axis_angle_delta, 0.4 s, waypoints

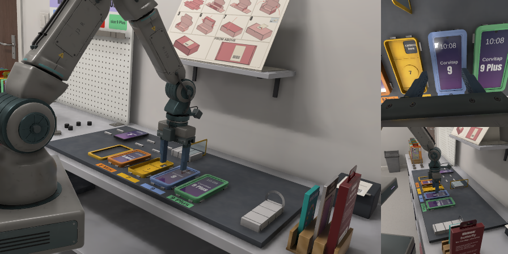R 483 104 831, -1 0 -100, 41 -91 0, 69. Base. Camera 16 -801 1223, 48 84 -26, 88 -47 9

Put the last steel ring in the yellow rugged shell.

position: 5.2 -13.8 1.0; rotation: 0.39 -0.92 0.00 19.2; gripper: 6.6
base: 0.0 0.0 0.0
